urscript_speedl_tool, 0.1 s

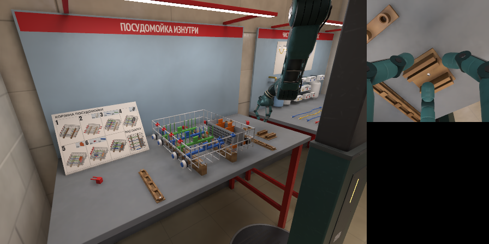R 528 407 1137, 0 100 0, 83 0 -56, 42, tips 0 -29 153, 25 15 153, -26 15 153. Base. Camera 505, -1 34 94, 100 4 0

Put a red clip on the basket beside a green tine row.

speedl(in_tool([0.000, 0.000, 0.000, 0.00, 0.00, 0.00]), a=5)
rq_move(183)
set_thumb([0.000, 0.000, 0.000])
set_index([0.000, 0.000, 0.000])
set_middle([0.000, 0.000, 0.000])
set_base([0.277, 0.000, 0.02])
